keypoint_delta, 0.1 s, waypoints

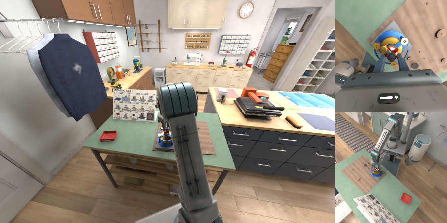R -7 541 575, 0 100 0, 63 0 77, 35. Base. Camera 1539, 0 57 82, 100 0 0

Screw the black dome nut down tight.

R502500502515499498482500501 B500500500
